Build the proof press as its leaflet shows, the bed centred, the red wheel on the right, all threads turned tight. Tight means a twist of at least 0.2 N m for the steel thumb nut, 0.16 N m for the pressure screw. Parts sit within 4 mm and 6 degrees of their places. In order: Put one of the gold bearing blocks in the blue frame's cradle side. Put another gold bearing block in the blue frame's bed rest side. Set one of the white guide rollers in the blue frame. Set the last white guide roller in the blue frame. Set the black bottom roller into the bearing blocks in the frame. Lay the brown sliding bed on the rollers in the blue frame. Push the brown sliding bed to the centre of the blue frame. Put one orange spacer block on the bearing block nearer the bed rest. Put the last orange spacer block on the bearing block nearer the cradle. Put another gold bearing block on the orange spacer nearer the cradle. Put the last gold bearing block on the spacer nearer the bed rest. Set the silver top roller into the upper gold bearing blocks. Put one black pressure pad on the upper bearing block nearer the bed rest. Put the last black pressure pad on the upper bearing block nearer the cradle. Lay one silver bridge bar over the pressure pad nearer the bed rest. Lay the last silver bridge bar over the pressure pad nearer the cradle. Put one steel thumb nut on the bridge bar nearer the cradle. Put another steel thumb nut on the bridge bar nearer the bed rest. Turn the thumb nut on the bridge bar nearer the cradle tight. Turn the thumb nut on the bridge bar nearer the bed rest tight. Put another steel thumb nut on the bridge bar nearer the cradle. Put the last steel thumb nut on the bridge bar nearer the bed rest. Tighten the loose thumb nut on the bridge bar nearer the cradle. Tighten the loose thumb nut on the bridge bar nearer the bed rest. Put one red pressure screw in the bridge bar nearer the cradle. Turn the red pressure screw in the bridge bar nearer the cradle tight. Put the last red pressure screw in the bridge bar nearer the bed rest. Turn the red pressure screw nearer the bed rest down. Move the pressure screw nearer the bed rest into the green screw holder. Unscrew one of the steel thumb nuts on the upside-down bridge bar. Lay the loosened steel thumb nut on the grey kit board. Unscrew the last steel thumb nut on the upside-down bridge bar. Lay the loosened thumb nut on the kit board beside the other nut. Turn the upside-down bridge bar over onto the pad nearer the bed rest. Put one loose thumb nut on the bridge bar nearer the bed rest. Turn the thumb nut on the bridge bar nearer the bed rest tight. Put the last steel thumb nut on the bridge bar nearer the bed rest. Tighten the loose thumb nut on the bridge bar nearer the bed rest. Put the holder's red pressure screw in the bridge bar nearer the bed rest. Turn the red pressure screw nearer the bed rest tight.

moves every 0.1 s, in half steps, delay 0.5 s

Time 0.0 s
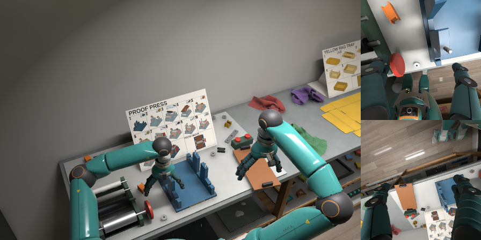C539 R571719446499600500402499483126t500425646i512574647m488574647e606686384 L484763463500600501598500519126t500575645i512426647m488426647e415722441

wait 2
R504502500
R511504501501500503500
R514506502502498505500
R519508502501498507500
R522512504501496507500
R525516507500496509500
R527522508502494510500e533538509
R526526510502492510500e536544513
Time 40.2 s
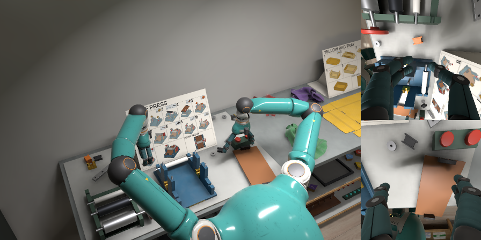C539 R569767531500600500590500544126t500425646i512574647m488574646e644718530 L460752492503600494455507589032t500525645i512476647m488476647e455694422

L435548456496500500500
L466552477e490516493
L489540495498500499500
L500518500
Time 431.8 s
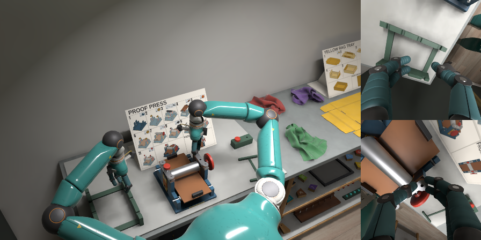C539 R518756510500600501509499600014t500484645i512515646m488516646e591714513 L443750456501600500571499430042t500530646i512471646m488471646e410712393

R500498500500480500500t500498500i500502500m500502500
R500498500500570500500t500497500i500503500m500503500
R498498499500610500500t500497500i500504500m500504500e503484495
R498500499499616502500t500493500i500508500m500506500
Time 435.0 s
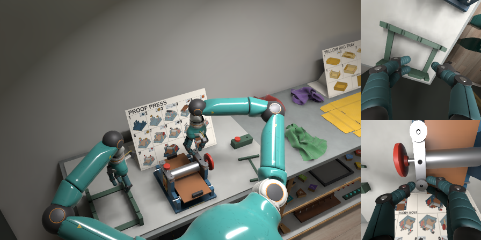C539 R518756511500600499406500466019t500481645i512518647m488518646e593699506 L443750456501600500571499430042t500530646i512471646m488471646e410712393

Rt500517492i500487495m500487495
hold
R500500500500474500500t500518492i500486495m500486495
R499498502500426500500
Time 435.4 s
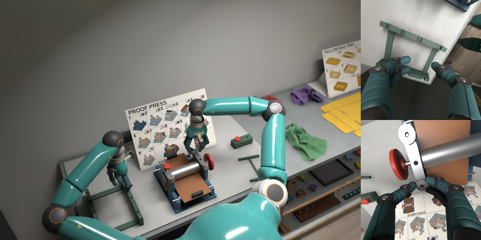C539 R518756511500600499403500476016t500483645i512516646m488516646e593698505 L443750456501600500571499430042t500530646i512471646m488471646e410712393

R499498502500394500500t500518492
R497498501500384500500m500485495
R497498501501382498500i500486494m500485494e495510506
R497498501501384498500
R496498500500384500500t500521490i500484493m500484493
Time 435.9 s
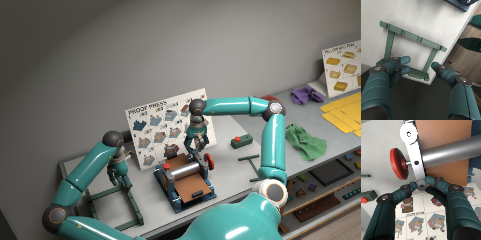C539 R518756511500600499405500468015t500484644i512515646m488516646e593698505 L443750456501600500571499430042t500530646i512471646m488471646e410712393

R496498500500382500500t500522490m500483493e499512506
R496498498502382501500
R496498498501382498500t500521490
R496498498501382498500e497510505
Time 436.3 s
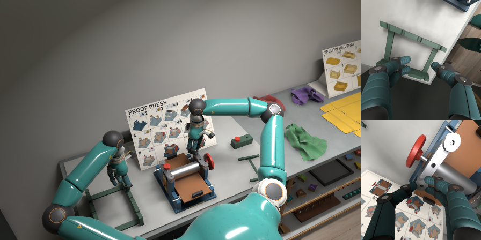C539 R518756512500600499461499408014t500484644i512515646m488516646e593702507 L443750456501600500571499430042t500530646i512471646m488471646e410712393

R497498496500384500500
R499498497500384500500t500520491m500484494
R499498497500382500500
R500498496501382498500e498508504
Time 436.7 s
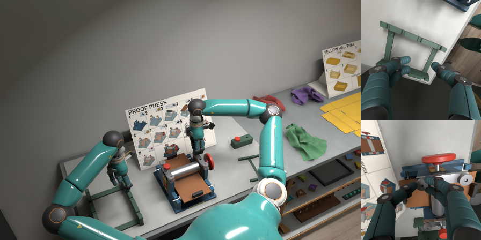C539 R518756512500600500547500412014t500484645i512515646m488515646e592705509 L443750456501600500571499430042t500530646i512471646m488471646e410712393

R500498496501382498500i500485494
R502498496500382500500
R502498496500384500500e500512504
R503498499501384498500t500519491i500485494m500485494
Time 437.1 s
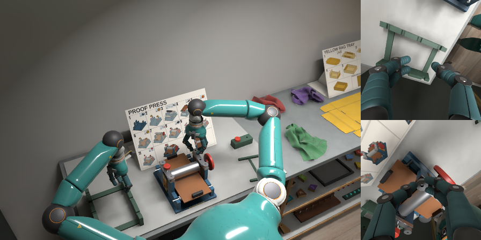C539 R517756511500600500598500481014t500484645i512515646m488516646e591708511 L443750456501600500571499430042t500530646i512471646m488471646e410712393

R503498499501382498500
R503498499500382500500e501508503
R504498500498384499500
R504498502501384498500
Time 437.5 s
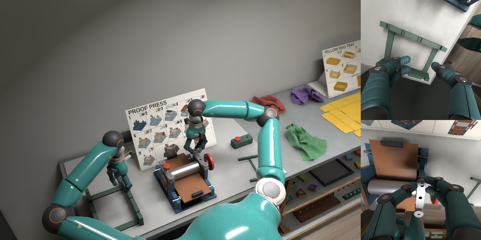C539 R517756511500600500568500573014t500484645i512515646m488516646e591711512 L443750456501600500571499430042t500530646i512471646m488471646e410712393

R504498502501382498500t500518492i500486494
R504498502501382498500t500509496i500493497m500492497e498510504
R501498503501384498500t500500499i500499500m500499500
R501498503500436500500t500499500i500501500m500501500
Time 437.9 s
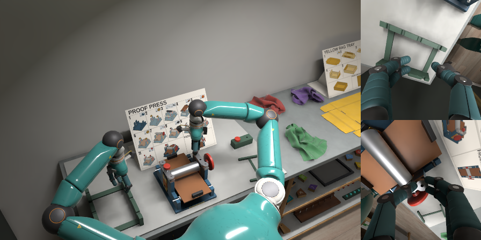C539 R518756510500600500497500600014t500484645i512515646m488516646e591713513 L443750456501600500571499430042t500530646i512471646m488471646e410712393

R500498500500530500500t500498500i500503500m500503500
R501498498500596500500t500497500i500504500m500504500
R498498499499616502500t500493500i500507500m500507500e505482494
R498500499499616502500t500493500i500508500
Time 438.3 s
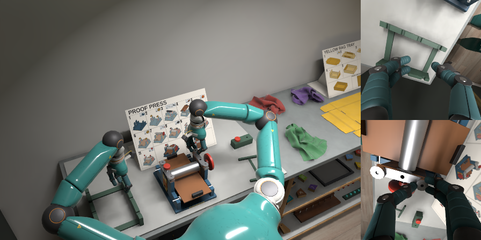C539 R518756511500600500421500561015t500484645i512516646m488516646e591717514 L443750456501600500571499430042t500530646i512471646m488471646e410712393

R498500499499616502500i500505500
R498500499499618502500i500502500e501484494
R498500499499618502500
R498500499500616500500
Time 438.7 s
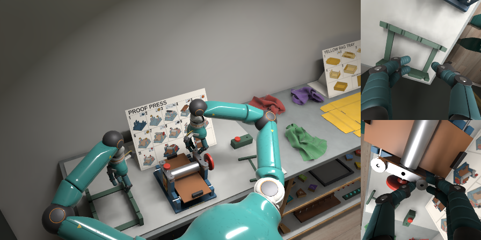C539 R518755511500600500425500566021t500481645i512519647m488519647e590717514 L443750456501600500571499430042t500530646i512471646m488471646e410712393

R497500501500616500500e498484495
R496500503499618502500
R497498501501618503500
R499500502500616500500e501486494
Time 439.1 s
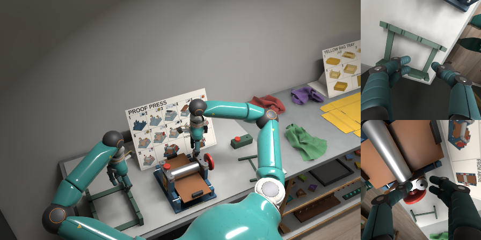C539 R518755511500600500504500600034t500474645i512525647m488524647e591713513 L443750456501600500571499430042t500530646i512471646m488471646e410712393

R499500502500616500500
R501500503499618502500
R501500503499618502500e501486494
R501500503500618500500
